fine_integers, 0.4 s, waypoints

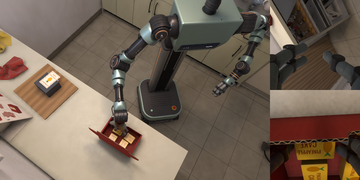R 443 -486 23, 8 -7 -99, 63 78 0, 67, tips 0 -42 146, 12 42 147, -12 42 147. L 296 206 104, 45 -63 -64, 0 71 -70, 25, tips 0 22 145, 12 -20 147, -12 -20 147. Base. Camera 736 -515 1244, -42 13 -90, 14 99 8
44267,-48637,2314,10160,28665,-525,6724,0,-4232,14577,1151,4209,14665,-1152,4194,14673,29615,20610,10419,-2491,25007,-10262,2459,0,2176,14498,1151,-1994,14656,-1152,-1992,14685,0,0,0

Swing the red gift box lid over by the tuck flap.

44268,-47150,11365,10687,28500,-172,6812,0,-4332,14577,1152,4183,14668,-1152,4184,14677,39652,18381,16093,-8091,26000,-11457,2412,0,2157,14493,1152,-1946,14649,-1151,-1985,14690,-1,-3,-3
